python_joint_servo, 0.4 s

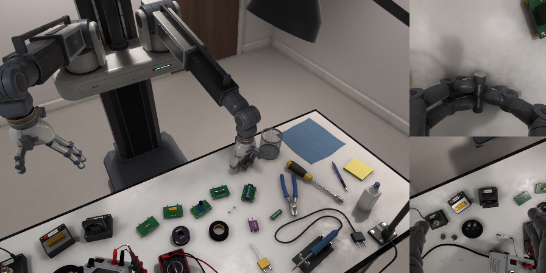R joints 19 106 180 0 -106 -90, 598 -354 306, 0 0 -100, 33 95 0, 126, tips 0 -75 146, 12 74 147, -12 74 147. L joints 5 77 188 0 -77 98, 640 225 6, 0 1 -100, 23 -97 -1, 7, tips 0 14 129, 12 -11 130, -12 -11 130. Torso joints 641. Camera 1232 -227 877, -64 32 -69, 47 88 -3
right.servo_j([0.324, 1.842, 0.180, 0.001, -1.845, -1.563])
right.gripper.move(0.126)
right.move_thumb(0.000, -0.075, 0.146)
right.move_index(0.012, 0.074, 0.147)
right.move_middle(-0.012, 0.074, 0.147)
left.servo_j([0.092, 1.340, 0.188, -0.006, -1.342, 1.709])
left.gripper.move(0.007)
left.move_thumb(0.000, 0.014, 0.129)
left.move_index(0.012, -0.011, 0.130)
left.move_middle(-0.012, -0.011, 0.130)
torso.move(0.641)

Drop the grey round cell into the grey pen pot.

left.servo_j([0.111, 1.426, 0.178, -0.006, -1.427, 1.688])
left.gripper.move(0.000)
left.move_thumb(0.000, 0.006, 0.125)
left.move_index(0.012, -0.004, 0.127)
left.move_middle(-0.012, -0.004, 0.127)
